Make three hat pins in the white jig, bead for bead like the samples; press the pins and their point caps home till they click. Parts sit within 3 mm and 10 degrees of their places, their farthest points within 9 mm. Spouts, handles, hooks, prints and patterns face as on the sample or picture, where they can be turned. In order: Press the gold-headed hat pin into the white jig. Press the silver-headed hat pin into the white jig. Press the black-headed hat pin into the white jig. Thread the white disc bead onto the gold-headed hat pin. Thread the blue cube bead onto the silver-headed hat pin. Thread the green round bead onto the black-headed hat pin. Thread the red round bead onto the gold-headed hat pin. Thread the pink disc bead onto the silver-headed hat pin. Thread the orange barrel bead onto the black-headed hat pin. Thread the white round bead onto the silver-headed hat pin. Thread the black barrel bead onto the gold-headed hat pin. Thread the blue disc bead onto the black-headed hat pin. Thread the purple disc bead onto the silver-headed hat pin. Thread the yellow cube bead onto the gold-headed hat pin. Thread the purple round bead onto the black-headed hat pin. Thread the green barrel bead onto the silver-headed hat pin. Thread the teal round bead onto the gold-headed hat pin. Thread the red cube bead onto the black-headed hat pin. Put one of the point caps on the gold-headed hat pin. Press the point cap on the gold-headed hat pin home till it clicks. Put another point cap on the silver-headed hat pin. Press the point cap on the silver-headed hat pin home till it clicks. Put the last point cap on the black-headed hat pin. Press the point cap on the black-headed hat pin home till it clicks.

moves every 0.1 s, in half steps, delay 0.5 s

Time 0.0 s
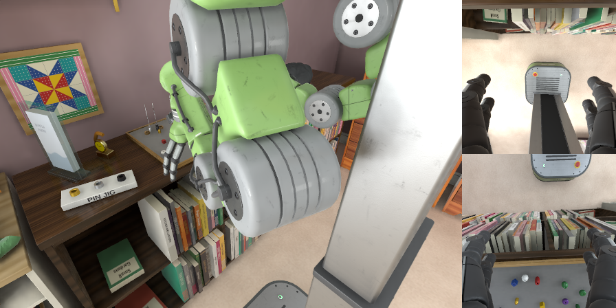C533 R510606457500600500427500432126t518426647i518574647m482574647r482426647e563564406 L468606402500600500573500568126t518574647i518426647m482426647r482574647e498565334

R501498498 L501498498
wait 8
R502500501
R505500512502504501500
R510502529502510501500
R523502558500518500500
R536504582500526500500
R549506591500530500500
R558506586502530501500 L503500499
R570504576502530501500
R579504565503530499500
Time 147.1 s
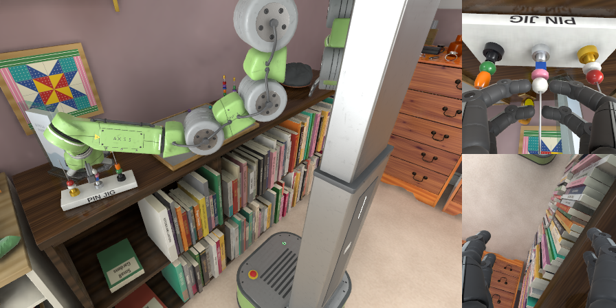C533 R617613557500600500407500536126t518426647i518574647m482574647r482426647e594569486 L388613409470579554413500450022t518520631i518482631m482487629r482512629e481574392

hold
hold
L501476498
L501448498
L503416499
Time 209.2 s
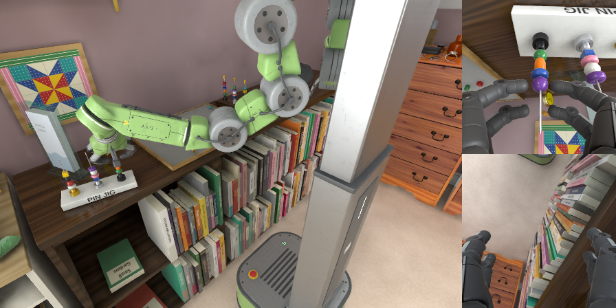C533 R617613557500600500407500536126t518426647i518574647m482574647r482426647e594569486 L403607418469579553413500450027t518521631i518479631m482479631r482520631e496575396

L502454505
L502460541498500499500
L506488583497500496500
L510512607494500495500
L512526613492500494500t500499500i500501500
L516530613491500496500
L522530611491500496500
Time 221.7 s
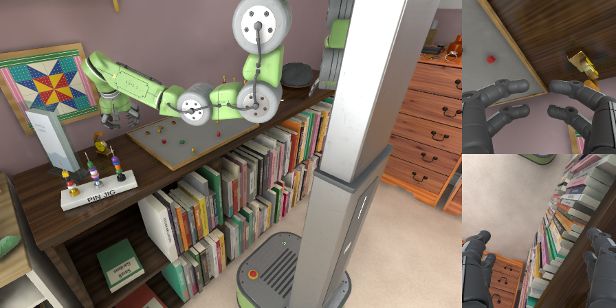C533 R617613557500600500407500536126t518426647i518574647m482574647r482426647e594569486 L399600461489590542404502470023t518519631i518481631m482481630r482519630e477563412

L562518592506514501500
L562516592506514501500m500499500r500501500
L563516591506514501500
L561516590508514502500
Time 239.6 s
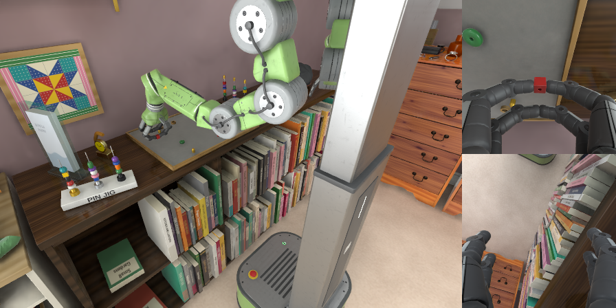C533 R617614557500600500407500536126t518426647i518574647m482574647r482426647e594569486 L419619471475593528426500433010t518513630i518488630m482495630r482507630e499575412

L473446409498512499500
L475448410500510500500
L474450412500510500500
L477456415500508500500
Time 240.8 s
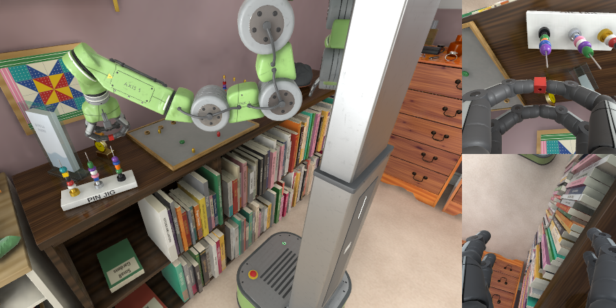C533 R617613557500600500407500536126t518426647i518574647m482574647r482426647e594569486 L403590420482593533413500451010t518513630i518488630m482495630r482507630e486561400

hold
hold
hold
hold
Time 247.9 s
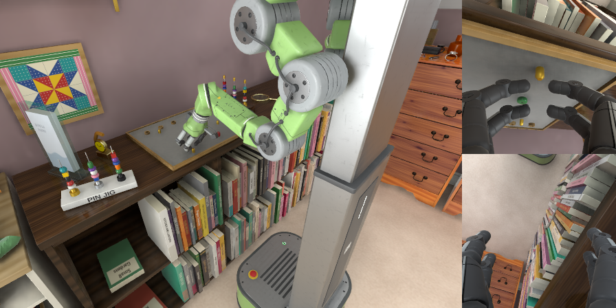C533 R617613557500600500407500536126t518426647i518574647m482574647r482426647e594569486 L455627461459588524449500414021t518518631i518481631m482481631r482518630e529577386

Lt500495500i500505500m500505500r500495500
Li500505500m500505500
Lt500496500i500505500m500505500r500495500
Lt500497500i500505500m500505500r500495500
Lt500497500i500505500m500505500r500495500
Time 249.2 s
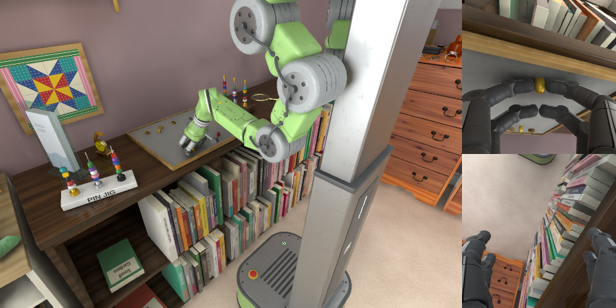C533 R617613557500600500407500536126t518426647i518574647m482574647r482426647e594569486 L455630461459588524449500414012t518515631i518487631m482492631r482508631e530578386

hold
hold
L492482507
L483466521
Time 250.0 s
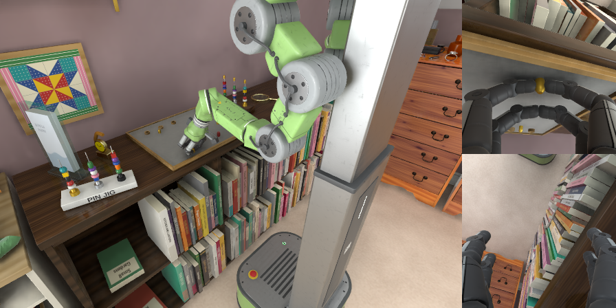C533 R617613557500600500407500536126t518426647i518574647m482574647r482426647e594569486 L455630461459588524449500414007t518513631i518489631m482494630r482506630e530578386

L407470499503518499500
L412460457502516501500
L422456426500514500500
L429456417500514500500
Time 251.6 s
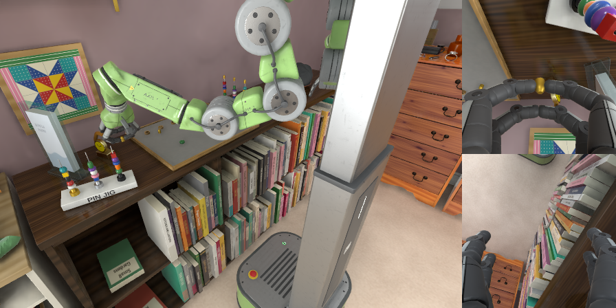C533 R617613557500600500407500536126t518426647i518574647m482574647r482426647e594569486 L398599434471588537422501438007t518513631i518489631m482494630r482506630e489569403

L438472418499510502500
L443486425499508502500
L461504448
L479520470
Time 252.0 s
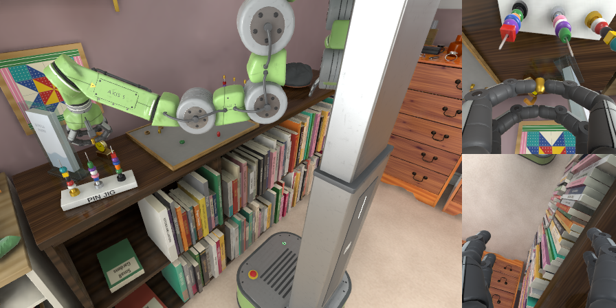C533 R617613557500600500407500536126t518426647i518574647m482574647r482426647e594569486 L385591416475588540416501445007t518513631i518489631m482494630r482506630e474560397

L494520490
L501506498499500502500
L504498502
hold
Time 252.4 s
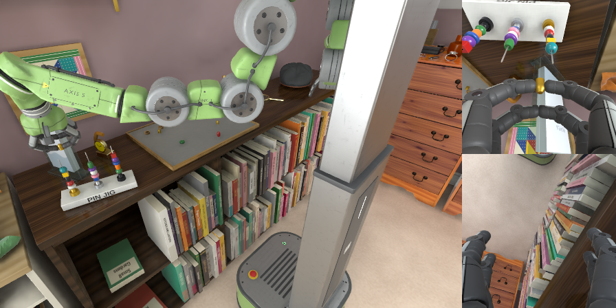C533 R616613557500600500407500536126t518426647i518574647m482574647r482426647e594569486 L374588402477588541413501451007t518513631i518489631m482494630r482506630e463552391

hold
hold
L504506497
L505512498
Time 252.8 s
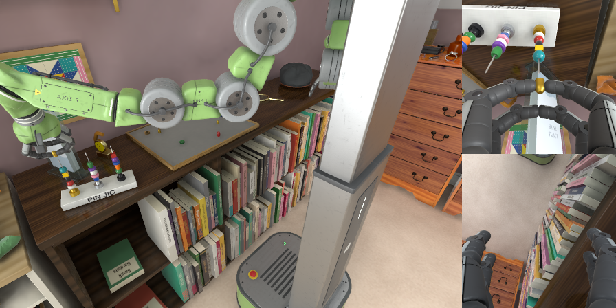C533 R616613557500600500407500536126t518426647i518574647m482574647r482426647e594569486 L372591400477588541413500451007t518513631i518489631m482494630r482506630e460552389

L505514498
L504512500
L503512499
L502510501
L502506501
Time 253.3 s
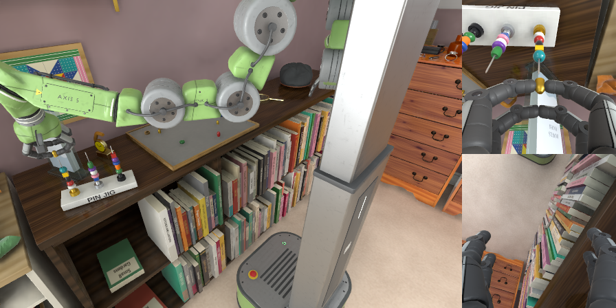C533 R616613557501600500407500536126t518426647i518574647m482574647r482426647e594569486 L372591400477588541413500451007t518513631i518489631m482494630r482506630e460553389

hold
hold
hold
hold
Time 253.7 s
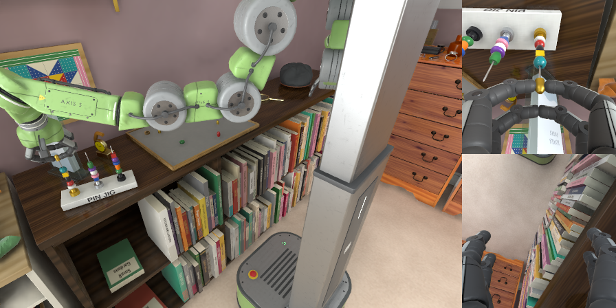C533 R616613557500600500407500536126t518426647i518574647m482574647r482426647e594569486 L372595400477588541413500451007t518513631i518489631m482494630r482506630e461554389

hold
hold
L502496501
hold
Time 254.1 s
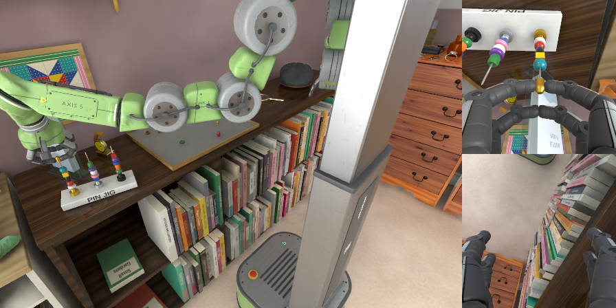C533 R616613557500600500407500536126t518426647i518574647m482574647r482426647e594569486 L372595400477588541413500451007t518512631i518489631m482494630r482506630e461555389

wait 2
Lt500498499i500504498m500502499r500498499
Lt500499500i500501500m500501500r500499500
Lt500501500i500499500m500499500r500501500
Lt500502500i500498500m500498500r500502500
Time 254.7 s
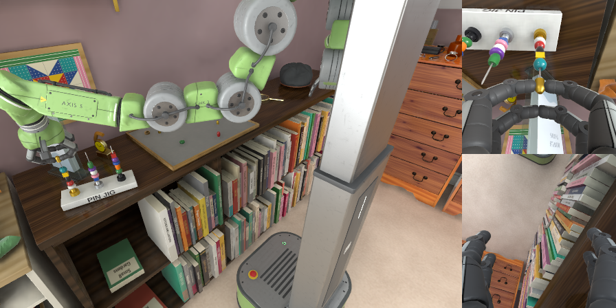C533 R616613557500600500407500536126t518426647i518574647m482574647r482426647e594569486 L372595400477588541413500451007t518512631i518489631m482494630r482506630e461555389

Lt500503500i500498500m500498500r500502500
Lt500503500i500497500m500497500r500503500
Lt500504499i500495499m500492500r500508500
Lt500501499i500497499
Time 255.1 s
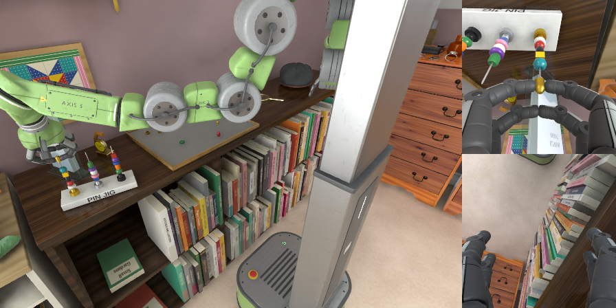C533 R616613557500600500407500536126t518426647i518574647m482574647r482426647e594569486 L372595400477588541413500451008t518513631i518488631m482493630r482507630e461555389

hold
Lr500503501
L503494499504500502500
L503484499513500506500
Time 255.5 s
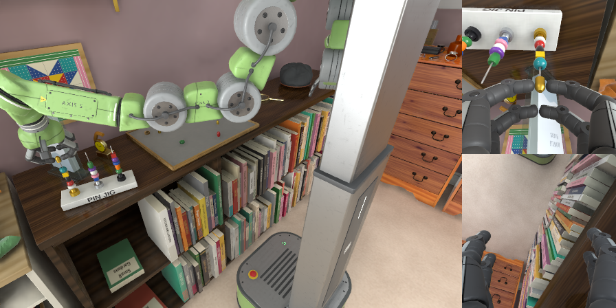C533 R616613557501600500407500536126t518426647i518574647m482574647r482426647e594569486 L372595400477588541413500451015t518516631i518486631m482491630r482509630e461555389

L503476499519500511500
L504472497522500513500
L504478497517500511500m500499501
hold
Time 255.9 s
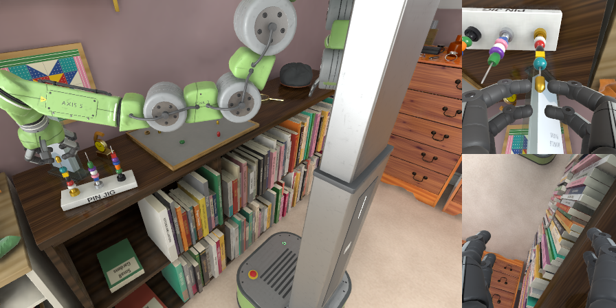C533 R616613557500600500407500536126t518426647i518574647m482574647r482426647e594569486 L372595400477588541413500451018t518517630i518483630m482484630r482516630e461555389

hold
hold
Lt500495500i500505500m500505500r500495500
hold
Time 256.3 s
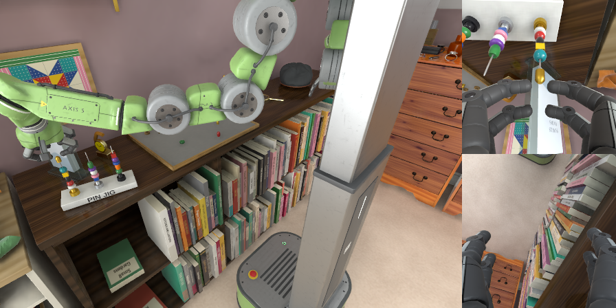C533 R616613557500600500407500536126t518426647i518574647m482574647r482426647e594569486 L372591400471580552413500451017t518517630i518483630m482484630r482516631e464556386

Li500505500m500505499r500495499
Lt500497500i500505500m500505500r500495500
Lt500497500i500505500m500505500r500495500
Lt500497500i500505500m500505500r500495500
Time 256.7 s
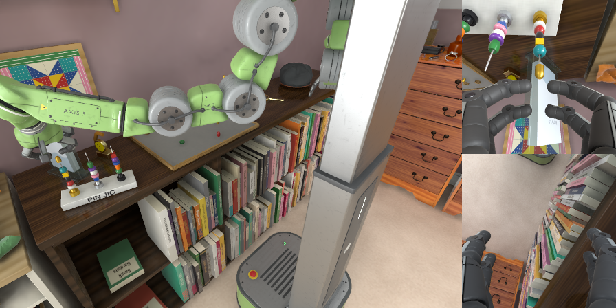C533 R616613557501600500407500536126t518426647i518574647m482574647r482426647e594569486 L372590400470579553413500451017t518517630i518483630m482483631r482516631e464556386

L502498501t500496500i500505500m500505500r500495500
Lt500496500i500504500m500504500
Lt500496500
Lt500499499i500504498m500504497r500496497
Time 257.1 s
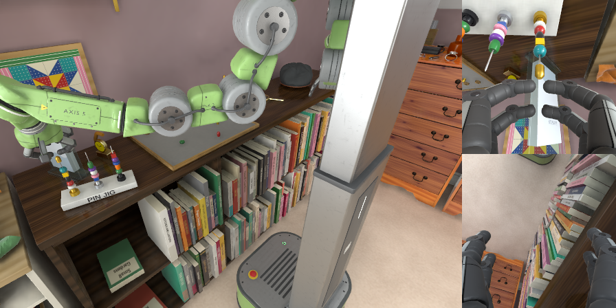C533 R616613557500600500407500536126t518426647i518574647m482574647r482426647e594569486 L372590400470579553413500451007t518512630i518489630m482489631r482511630e464556386

Lt500498498i500505497m500505497r500495497
Lm500505497
Li500504498r500495498
L503502499t500498499
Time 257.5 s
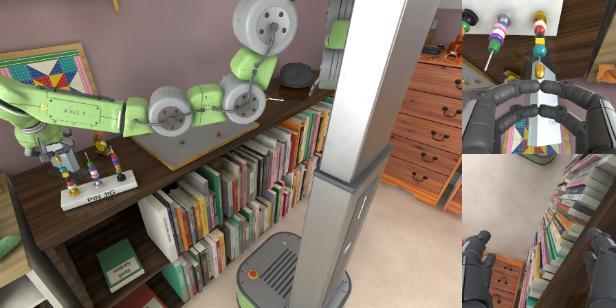C533 R616613557500600500407500536126t518426647i518574647m482574647r482426647e594569486 L372590400470579553413500451000t518508631i518494631m482493632r482507631e464556386

L503510499
L503516499m500504498r500496498
L504522500t500495497i500508495m500509494r500491494
L504528500501500498500t500487492i500519487m500521485r500479485
L503534499t500481486i500528477m500529474r500471474
L501536498t500481486i500529476m500530473r500470473
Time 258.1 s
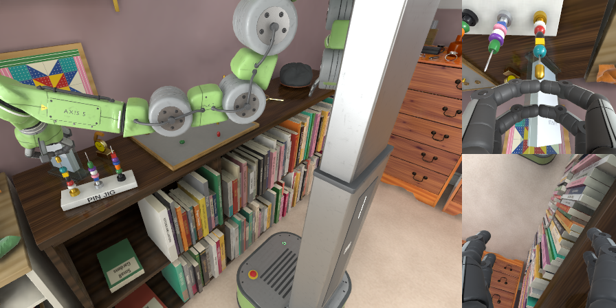C533 R616613557500600500407500536126t518426647i518574647m482574647r482426647e594569486 L372590400470579553413500451000t518507630i518495631m482494631r482506631e464557386

Li500528477
Li500528478m500529474r500471474
hold
L501526498
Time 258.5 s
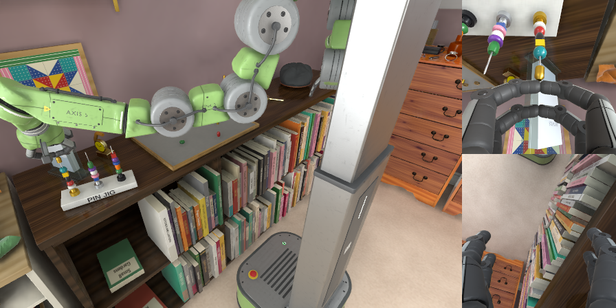C533 R617614557500600500407500536126t518426647i518574647m482574647r482426647e594569486 L372591400469579553413499451000t518506628i518496629m482494631r482505631e464557386

L501510498
L501500498t500484489i500525481m500526478r500474477
L501492498t500493495i500513491m500514489r500486489
L503490499t500505500i500496499m500497498r500503498
Lt500509502i500490502m500490501r500510501
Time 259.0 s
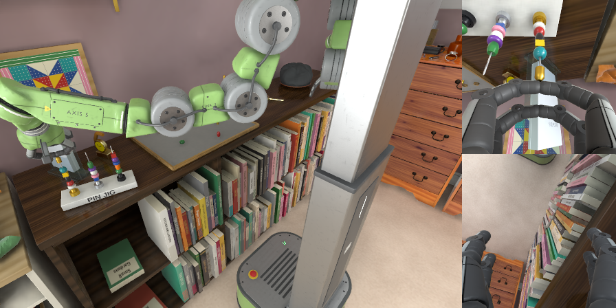C533 R617614558500600500407500536126t518426647i518574647m482574647r482426647e594569486 L372591401469579552413498451000t518505628i518495628m482495630r482505630e464557386

Li500490502r500509501
hold
hold
L501498498t500503500i500496500m500497500r500503500
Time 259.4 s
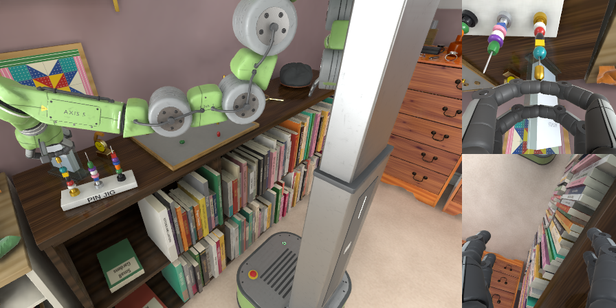C533 R616613557501600500407500536126t518426647i518574647m482574647r482426647e594569486 L372591400470579553413500451000t518506629i518496629m482495630r482505630e464557386

Li500497500r500503500
hold
hold
L504504500
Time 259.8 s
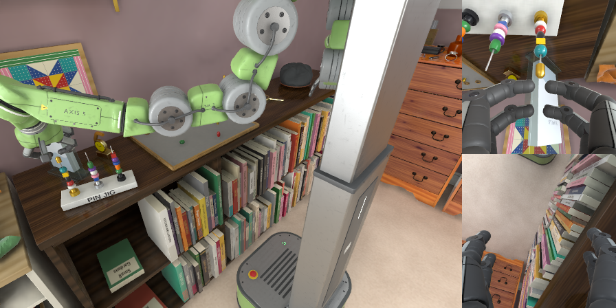C533 R617613557500600500407500536126t518426647i518574647m482574647r482426647e594569486 L372590400470579553413500451012t518514631i518487630m482486631r482514631e464556386

L504512500
L503520499
L503524499
L503518499
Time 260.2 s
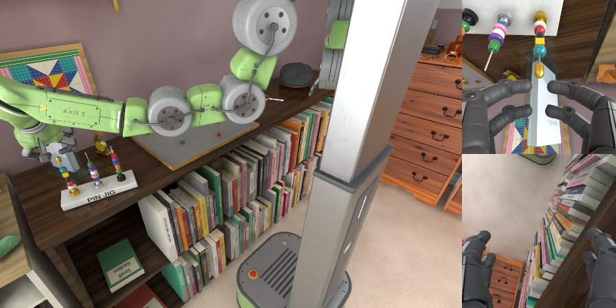C533 R616613557501600500407500536126t518426647i518574647m482574647r482426647e594569486 L372590400470579553413500451017t518517630i518484630m482484631r482517631e464556386

L503508499
hold
hold
Lt500494500i500505500m500505500r500495500
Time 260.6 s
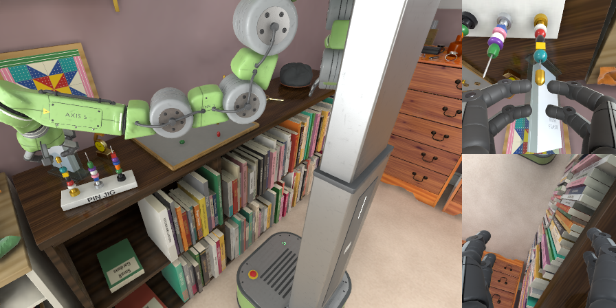C533 R617613557500600500407500536126t518426647i518574647m482574647r482426647e594569486 L372593400470579553413500451018t518517630i518483630m482483631r482517631e464558386

hold
Lt500494500i500505500m500505500r500495500
Lt500501500i500505500m500505500r500495500
Li500500499m500505500r500495500
Lm500505500r500495500
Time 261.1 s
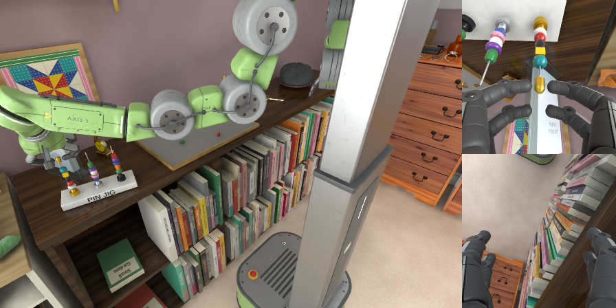C533 R616613557500600500407500536126t518426647i518574647m482574647r482426647e594569486 L372595400470579553413500451017t518517630i518484630m482484631r482517631e465559386

Li500499500m500505500r500495500
Lt500498499i500504499m500502499r500498499
Lt500495497i500508497m500505496r500495496
Lt500492496i500512494m500509493r500491493
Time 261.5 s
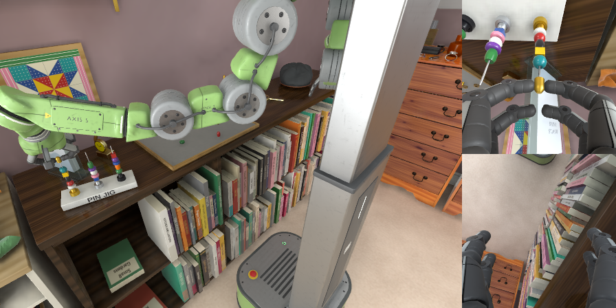C533 R616613557500600500407500536126t518426647i518574647m482574647r482426647e594569486 L372595400470579553413500451010t518514631i518488631m482490631r482510631e465559386

Li500511494r500491494
L503494499t500493497
hold
L503494499
hold
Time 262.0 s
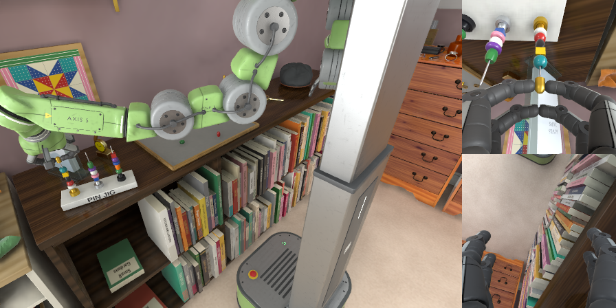C533 R616613557500600500407500536126t518426647i518574647m482574647r482426647e594569486 L372595400470579553413500451008t518513630i518489630m482494630r482506630e465559386

hold
L503496499t500497498i500506497m500504498r500495498
L503498499t500500499i500501500m500501500r500499500
Lt500501500i500499500m500499500r500501500
Lt500502500i500499500m500498500r500502500
Li500498499m500498499r500502499
Lt500503499i500498499m500497499r500503499
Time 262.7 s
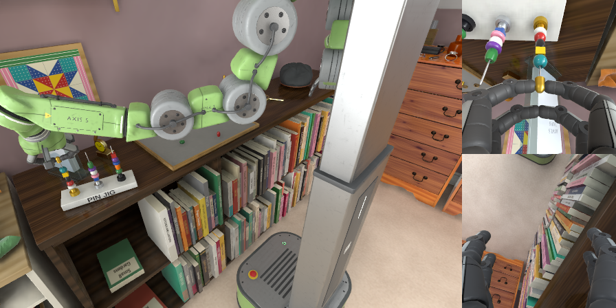C533 R616613557500600500407500536126t518426647i518574647m482574647r482426647e594569486 L372595400470579553413500451009t518513631i518488631m482494630r482506630e465559386

Lt500505499i500493499m500491500r500509500
Lt500503500i500495500m500491501r500509501
Li500497500
Lm500496501
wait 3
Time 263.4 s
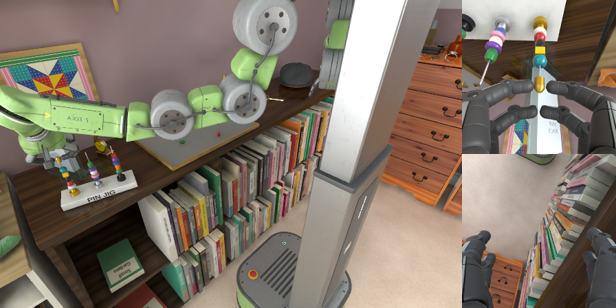C533 R616613557500600500407500536126t518426647i518574647m482574647r482426647e594569486 L372595400470579553413500451016t518517630i518485630m482490629r482511629e465559386

L503474499
L506456505
L523462531
L544488564498500499500
L557510584
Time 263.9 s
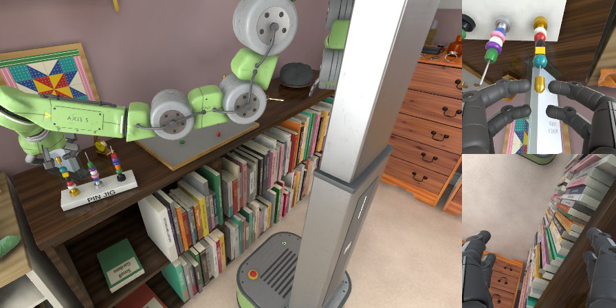C533 R616613557500600500407500536126t518426647i518574647m482574647r482426647e594569486 L372595400470579553413500451020t518518630i518482630m482482630r482517630e465559386

L560522592496500498500
L559532593497502496500
L556532594497502496500
L555534593497500496500
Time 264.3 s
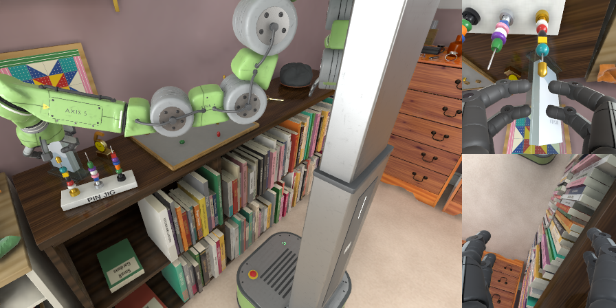C533 R616613557501600500407500536126t518426647i518574647m482574647r482426647e594569486 L375589404470579553413500450020t518518630i518482630m482482630r482517630e468559389

L552534594497500496500
L548534597496502498500
L543534599496502498500
L539534602495500496500
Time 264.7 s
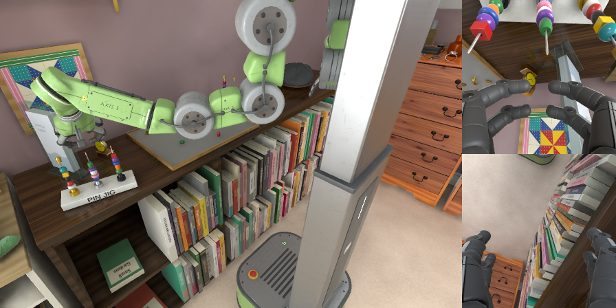C533 R617613557501600500407500536126t518426647i518574647m482574647r482426647e594569486 L385593420470581551413499450020t518518630i518482630m482482630r482517630e477564396

L537532603r500501500
L535534602496500498500
L533534601496500498500
L528532603496500498500
